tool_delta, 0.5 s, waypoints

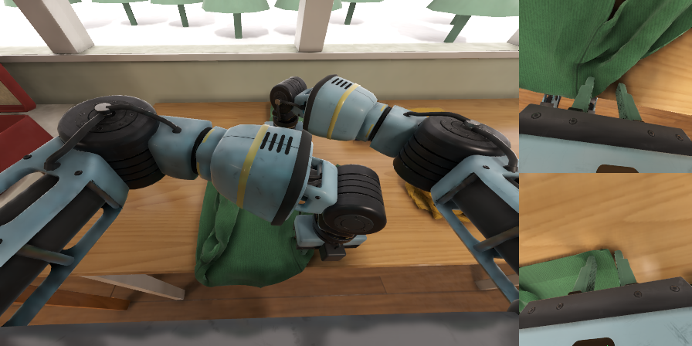R 70 408 421, -1 100 0, 100 1 2, 31. L 122 405 122, 0 100 0, 100 0 3, 37. Base. Head -1 50. Camera 423, 0 76 65, 100 0 0

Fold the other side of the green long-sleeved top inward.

R500496504500499500483 L500495503500500500479 B500500500
